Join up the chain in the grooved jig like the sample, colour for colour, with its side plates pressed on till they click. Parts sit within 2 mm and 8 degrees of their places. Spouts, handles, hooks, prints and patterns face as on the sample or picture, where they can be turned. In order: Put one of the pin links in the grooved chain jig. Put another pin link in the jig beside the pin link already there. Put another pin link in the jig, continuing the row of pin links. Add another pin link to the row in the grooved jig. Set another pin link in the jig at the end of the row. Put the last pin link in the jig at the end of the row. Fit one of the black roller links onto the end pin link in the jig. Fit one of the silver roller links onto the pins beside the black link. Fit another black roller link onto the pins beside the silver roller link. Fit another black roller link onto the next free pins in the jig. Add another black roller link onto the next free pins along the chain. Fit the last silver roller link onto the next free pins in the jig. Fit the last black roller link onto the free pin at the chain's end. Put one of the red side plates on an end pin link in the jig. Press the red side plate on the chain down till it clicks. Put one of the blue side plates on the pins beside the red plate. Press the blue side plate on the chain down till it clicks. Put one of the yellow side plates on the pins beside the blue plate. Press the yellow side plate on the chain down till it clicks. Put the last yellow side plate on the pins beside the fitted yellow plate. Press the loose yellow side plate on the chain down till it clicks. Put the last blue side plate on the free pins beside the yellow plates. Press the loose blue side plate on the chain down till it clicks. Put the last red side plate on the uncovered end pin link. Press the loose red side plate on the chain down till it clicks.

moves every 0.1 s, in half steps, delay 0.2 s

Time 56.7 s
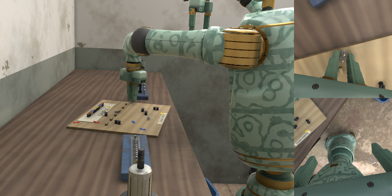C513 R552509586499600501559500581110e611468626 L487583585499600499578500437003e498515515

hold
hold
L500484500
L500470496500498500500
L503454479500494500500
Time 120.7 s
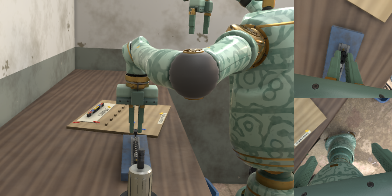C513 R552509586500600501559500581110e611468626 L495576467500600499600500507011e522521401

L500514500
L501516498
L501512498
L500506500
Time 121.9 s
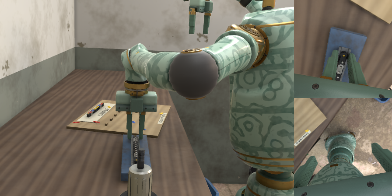C513 R552509586499600501559500581110e611468626 L495580467501600500600499507020e522521401

hold
hold
L500486500
L499474502500502500495
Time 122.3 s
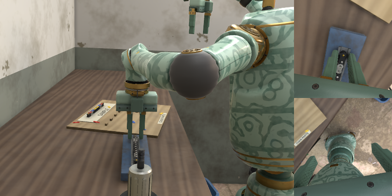C513 R552509586499600501559500581110e611468626 L495580467501600500600499507020e522521400

L494474510500512500500
L486478522500524500500
L479488530500530500500
L477496533501534503500
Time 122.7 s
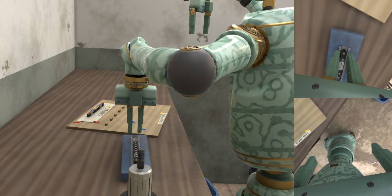C513 R553508586499600501559500581110e611468626 L493574470501600500600499494015e519519402

L478498536502536501500
L478498536500538500500
L476500535500536500500
L475500537502536501500
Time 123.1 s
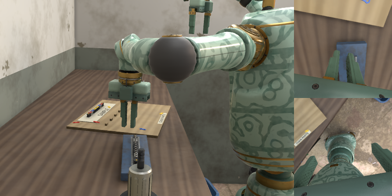C513 R552509586499600501559500581110e611468626 L487574478500600499594499467015e510514409

L476498535502536501500
L476498535499536502500
L476498535499536502500
L476498535502536501500
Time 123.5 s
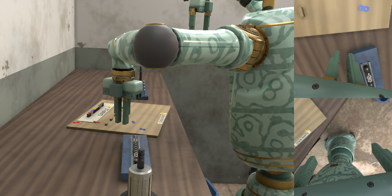C513 R552508586499600501559500581110e611468626 L483575485500600499584500446015e502510416

L476498535502536501500e474482534
L476498535502536501500e476478535
L476498535500536500500e477486538
L476498535500536500500
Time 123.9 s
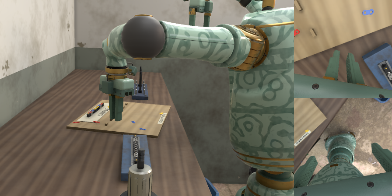C513 R552509586499600501559500581110e611468626 L476574494500600500563500422015e497506424

L476500535500536500500
L478498536502536501500
L478498536502536501500
L476498535501536503500
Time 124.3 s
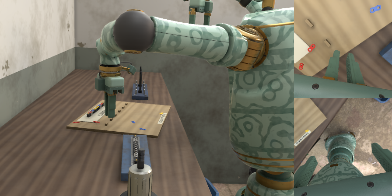C513 R552508586499600501559500581110e611468626 L472574500500600500542499409015e492504433

L476500535499536502500
L476502535500536500500
L478508531502536501500
L480516528502534501500
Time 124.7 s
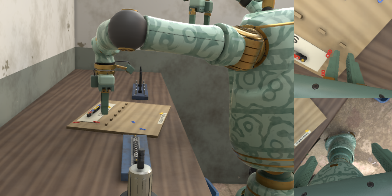C513 R552509586499600501559500581110e611468626 L466575509500600499512499401015e488504441

L489522517500528500500
L496522507500518500500
L499514502501508503500
hold
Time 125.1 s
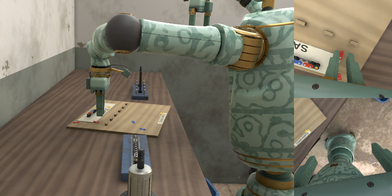C513 R552509586499600501559500581110e611468626 L463580512500600499494499400015e486507446

hold
L500498500500500500500
hold
hold
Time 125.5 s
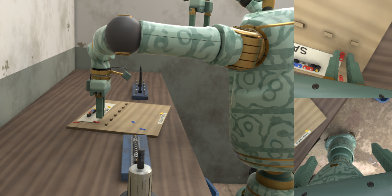C513 R552509586499600501559500581110e611468626 L463580512499600499494499400015e486507446

L503504499e501496498
L503508499500498500500e500498500
L502512501e500502500
L500516500e499506502
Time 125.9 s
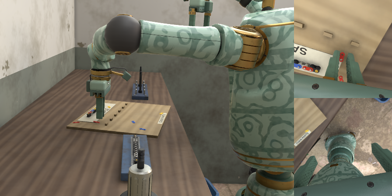C513 R552509586499600501559500581110e611468626 L464581512499600500494499400015e486507446

L501516498e499506502
L503516499
L502510501
L500504500
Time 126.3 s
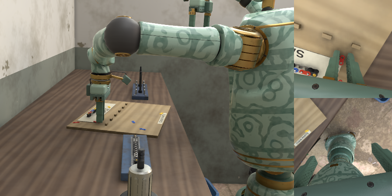C513 R552509586499600501559500581110e611468626 L464585513500600499495499400015e486509447

hold
L501500498500500500494
hold
hold
hold
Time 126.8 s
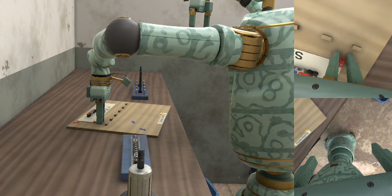C513 R552509586499600501559500581110e611468626 L464585512500600499495499400010e486509447

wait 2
L504498500
L507496499
L510496499
L510500499500500500505
hold
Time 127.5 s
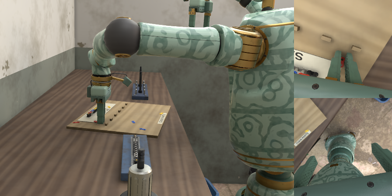C513 R552509586500600501559500581110e611468626 L465585512500600499495499400010e486509447

L503500499
hold
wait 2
L500486500
L500472500
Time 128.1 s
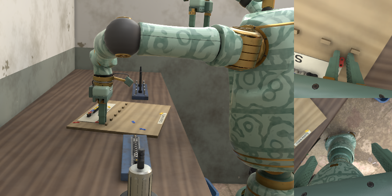C513 R552509586499600501559500581110e611468626 L466585512500600499495499400015e486509446

L498466499
L493468501
L490488501
L493506501
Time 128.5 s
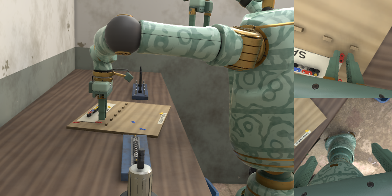C513 R553508586499600501559500581110e611468626 L465579512500600499495499400015e486506446

L496508500
hold
L501500498502500501500
hold
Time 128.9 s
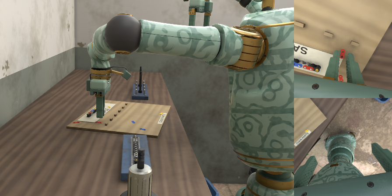C513 R552509586500600501559500581110e611468626 L463580513500600499495499400015e486507446

hold
L499504502501494510500
L499508502502488517500
L500512500500492512500
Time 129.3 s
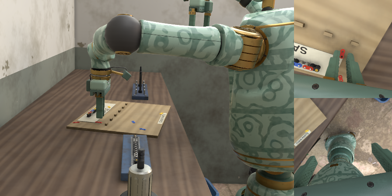C513 R552509586500600501559500581110e611468626 L463580513497600500496500400015e486507445

L501516498
L501518498
L500516500
L502510501
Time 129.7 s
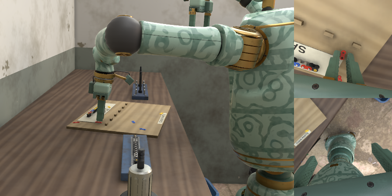C513 R552509586499600501559500581110e611468626 L463583512491600500500500400015e486508445

L500504500
L501502498500500500494
hold
hold
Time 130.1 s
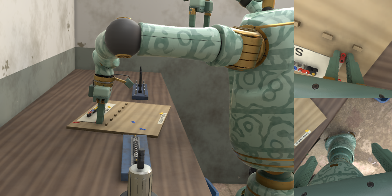C513 R553508586499600501559500581110e611468626 L463585513491600500500500400015e486509446

hold
hold
L500502500500500488500
L500502500499500477500
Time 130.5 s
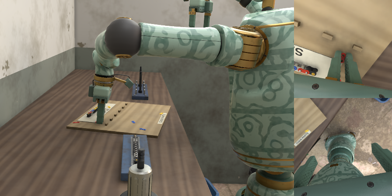C513 R553509586499600501559500581110e611468626 L463585513491600500500500400010e486509446

L500502500500500470500
L500500500500500468500
L500500500501500466500
L499500502501500466500
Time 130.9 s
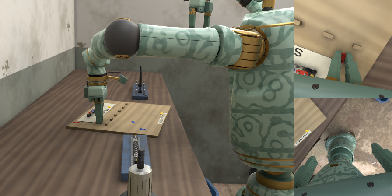C513 R553508586499600501559500581110e611468626 L463585512515599499500499400010e485510449

L499500502500500479500e496500523
L500502500501500494500
hold
hold
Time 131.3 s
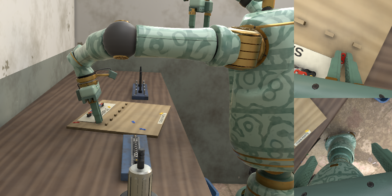C513 R552508586499600501559500581110e611468626 L463584513528596500500500400010e484510454

L503490499
L502476497500498500500
L506458490497488501500
L511448476495476504500
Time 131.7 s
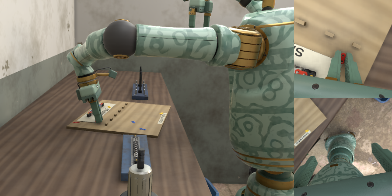C513 R552509586500600501559500581110e611468626 L463582512528596500501500400010e484509453

L519460458494468506500
L524480445494466506500
L526492437495466504500
L526498437495466504500
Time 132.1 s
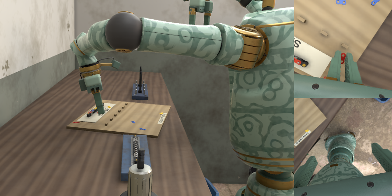C513 R552509586500600501559500581110e611468626 L467574502523597503526497403010e488505441

L528500438495464504500
L528500438496464503500
L527500435498466503500
L527500435498466503500
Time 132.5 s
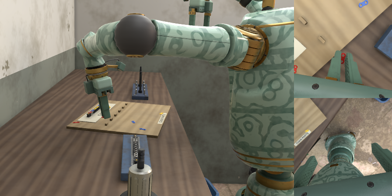C513 R552509586500600500559500581110e611468626 L472574491519598506548496412010e496507425

L528500438496466503500
L528500438496466503500
L526500437498466503500
L526500437499464502500
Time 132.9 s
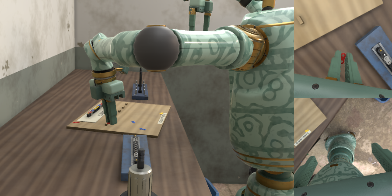C513 R552509586500600500559500581110e611468626 L478574477514599508569496428010e508513410

L528500438499464502500e572542453
L529500436499466502500
L526500437499466502500
L526500437500466500500
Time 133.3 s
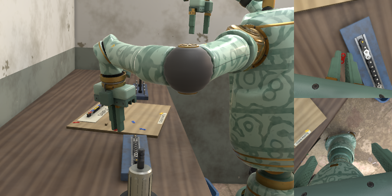C513 R552509586500600501559500581110e611468626 L484574463509599512586498449010e524522400

L526500437502466501500e578528475
L528500438502466501500e580530480
L528500438502466501500
L528500438502466501500
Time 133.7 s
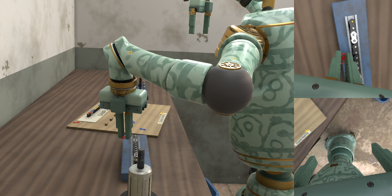C513 R552509586500600501559500581110e611468626 L490574449504599515596500474010e542528394

L526500437503466499500
L523502442503468499500e568512497
L518508460502476501500e549514502
L510512478500486500500e529512502
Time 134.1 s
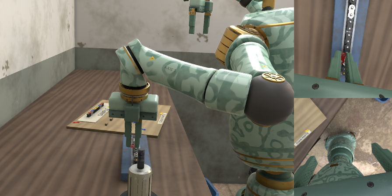C513 R553509586500600501559500581110e611468626 L496574435500598518600500499010e559531392

L505508491e508506502
hold
L500500500
L500500500500498500500
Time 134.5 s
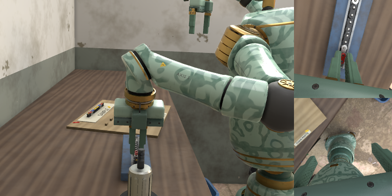C513 R552508586499600501559500581110e611468626 L497576432499598518600500505010e562533392

hold
L500498500500500500500
L500500500
L502504501
L502506501
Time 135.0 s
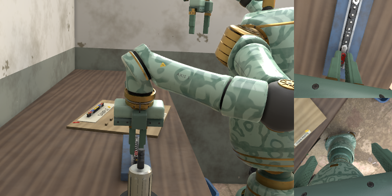C513 R552509586499600501559500581110e611468626 L497576432499598518600500506010e562533392

L500506500
L501508498
hold
hold
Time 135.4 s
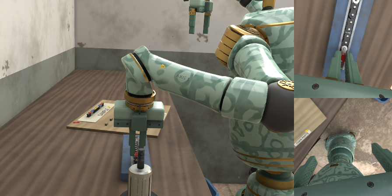C513 R552508586499600501559500581110e611468626 L497578433499598518600500506010e563534392

hold
hold
L500500500500500500504
hold
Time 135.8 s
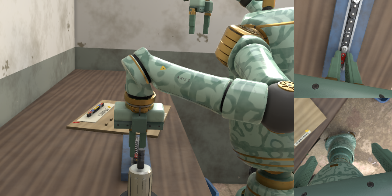C513 R552509586499600501559500581110e611468626 L497578432499598518600500506010e563534392

L500500500496500500500
L501498498485500498500
L502496497478500499500
L500494496476500498500e469472494
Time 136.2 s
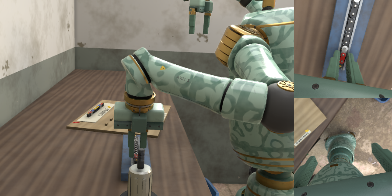C513 R552508586499600501559500581110e611468626 L497578432499599513600500506014e561532392

L499494497480500498500
hold
hold
hold
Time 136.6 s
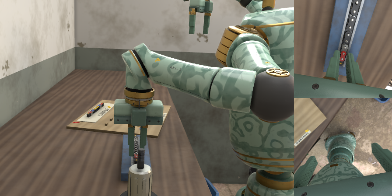C513 R552509586500600501559500581110e611468626 L497577432500600499600500506014e556527391

L501500498500500500494
hold
hold
hold
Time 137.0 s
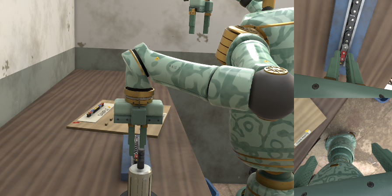C513 R552509586499600501559500581110e611468626 L497577432500600499600500506006e556527391

L502504501
L500510500
L500514500
L500520500
L500524500
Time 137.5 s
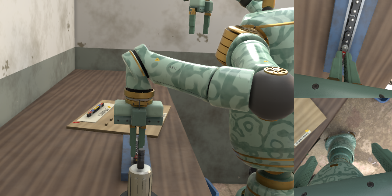C513 R553508586499600501559500581110e611468626 L497578432500600499600500506006e556527391

hold
hold
L501510498e503512502
L500496500501498498509
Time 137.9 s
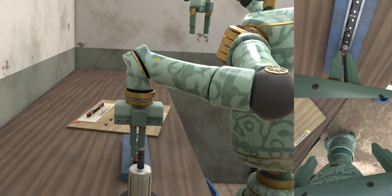C513 R553509586499600500559500581110e611468626 L497578432499600499600501506006e556527391

L500484512500494500500
L501474528500488500500
L500480553500478500500
L500492573502470501500e441480508
